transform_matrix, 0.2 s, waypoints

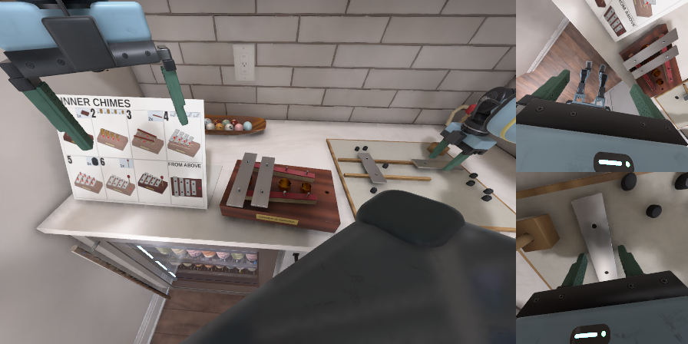R 231 -829 39, 3 7 -100, -87 50 1, 56. L 432 -6 319, 0 0 -100, 0 -100 0, 110. Base. Camera 165 -41 440, 61 -36 -71, -51 -86 0
right matrix: -0.500 -0.866 0.031 0.231 -0.863 0.501 0.069 -0.829 -0.075 0.008 -0.997 0.039; gripper: 0.056
left matrix: 1.000 0.002 0.001 0.432 0.002 -1.000 -0.001 -0.006 0.001 0.001 -1.000 0.319; gripper: 0.110
base: 0.000 0.000 0.000

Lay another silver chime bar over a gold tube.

right matrix: -0.499 -0.866 0.033 0.231 -0.863 0.500 0.070 -0.830 -0.077 0.006 -0.997 0.029
left matrix: 1.000 0.002 0.001 0.432 0.002 -1.000 -0.001 -0.005 0.001 0.001 -1.000 0.318
